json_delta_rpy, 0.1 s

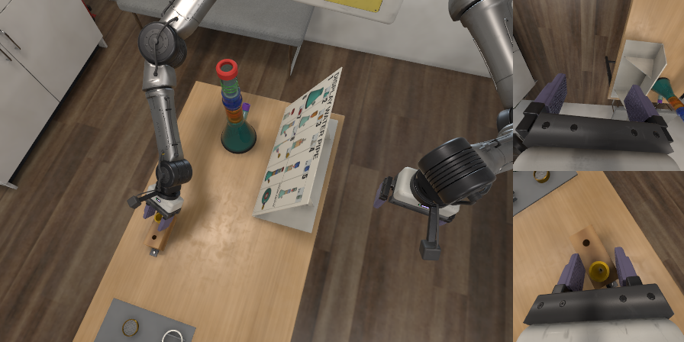R 724 -297 78, 68 -20 -71, -28 -96 0, 50. L 561 277 388, 0 0 -100, 0 -100 0, 94. Base. Camera 828 97 991, -35 -18 -92, -37 93 -4

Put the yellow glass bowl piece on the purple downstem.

{"right": {"grip": 0.26}}
